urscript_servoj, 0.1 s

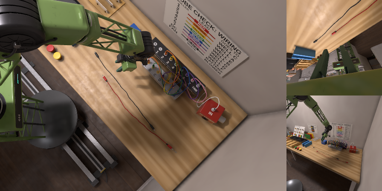R joints -8 42 104 4 66 4, 717 107 182, -53 -1 -85, 2 -100 0, 34. Torso joints 740. Camera 826 -223 1188, -1 17 -99, 99 -14 -3
servoj([-0.1382, 0.7344, 1.8120, 0.0669, 1.1542, 0.0713])
rq_move(172)
set_torso([0.740])

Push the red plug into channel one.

servoj([-0.0525, 0.7850, 1.8209, 0.2994, 1.3356, 0.1990])
